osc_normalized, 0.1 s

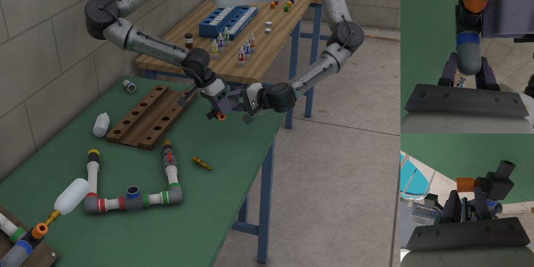R 396 -234 940, 15 43 -89, -95 -20 -26, 26. L 345 -174 928, -71 -63 -31, -20 -24 95, 35. Base. Camera 1725 -681 1730, -81 23 -53, 28 96 -3

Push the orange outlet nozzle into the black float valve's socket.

[-0.007, -0.001, -0.002, 0.000, 0.000, 0.000, 0.99, 0.000, 0.000, 0.000, 0.000, 0.000, 0.000, 1.00, 0.000, 0.000, 0.000]
